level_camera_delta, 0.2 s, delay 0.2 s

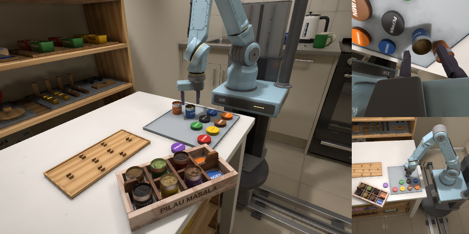R 74 320 760, 0 100 0, -100 0 -9, 50. Base. Camera 400, -2 46 89, 100 3 0

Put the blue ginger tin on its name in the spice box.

R497524500499500501501 B500500500
